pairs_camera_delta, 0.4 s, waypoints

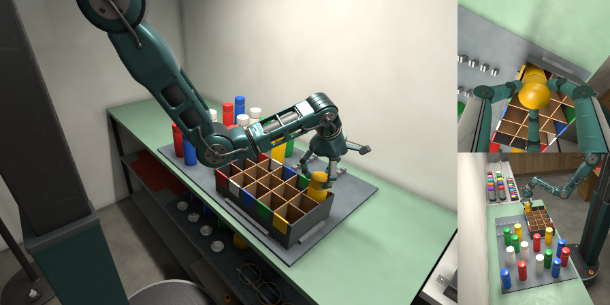R 274 75 769, 0 85 53, -83 30 -48, 47, tips 0 -31 152, 28 16 152, -28 16 152. Base. Camera 632, 0 -85 -52

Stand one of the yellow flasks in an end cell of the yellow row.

position x=+0 y=+0 z=+0 grip=+11 thumb thumb_x=+0 thumb_y=-8 thumb_z=+0 index index_x=+6 index_y=+4 index_z=+0 middle middle_x=-7 middle_y=+4 middle_z=+0 | base forward=+0 left=+0 turn_left=+0.0
